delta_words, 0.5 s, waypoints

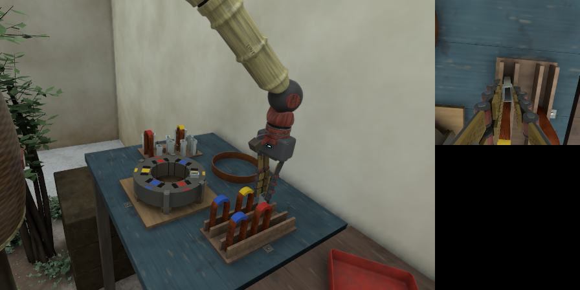R 179 425 629, 0 100 0, 67 0 -74, 15. Base. Camera 509, 4 42 91, 99 -10 0

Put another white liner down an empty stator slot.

R left 6 up 62 away 3 tipaway 0 close 6
